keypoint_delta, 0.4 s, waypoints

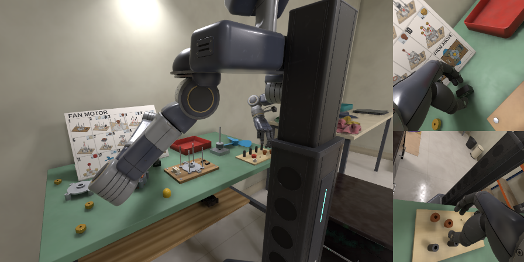R 353 321 921, 0 100 -3, 12 -3 -99, 44, tips 14 17 124, 24 77 125, 7 77 125, -10 40 66, -21 39 59. L -198 351 817, 0 100 0, 33 0 -94, 34, tips 15 -22 124, 24 -71 125, 7 -72 125, -10 -40 66, -21 -39 59. Base. Camera 388, 0 26 97, 100 2 0

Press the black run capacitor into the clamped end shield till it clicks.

R500500500t500500500i500501500m500500500r500500499l500500500 L501509500495500512503500489t500495500i500508500m500507500r500500500l500500500 B500500500
